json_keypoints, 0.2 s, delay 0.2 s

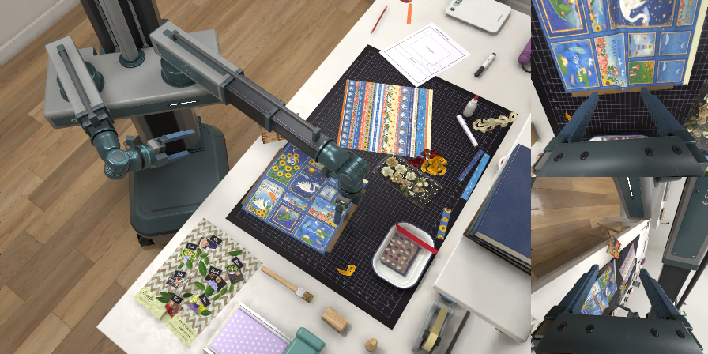R 349 164 959, -44 77 -45, -24 39 89, 76. L 595 607 828, 0 -1 -100, -75 66 -1, 79. Camera 1183 332 2179, -48 3 -87, 16 99 -5
{"right": {"points": [401.9, 70.5, 1013.6, 360.3, 144.9, 916.4, 337.7, 182.1, 1002.0]}, "left": {"points": [594.6, 608.0, 948.4, 557.6, 639.2, 827.9, 632.0, 573.9, 828.9]}}

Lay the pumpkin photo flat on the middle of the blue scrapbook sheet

{"right": {"points": [394.5, 80.1, 1013.2, 353.4, 154.8, 916.0, 331.2, 192.2, 1001.5]}, "left": {"points": [570.1, 612.4, 948.0, 544.0, 636.7, 829.7, 587.3, 596.7, 826.7]}}
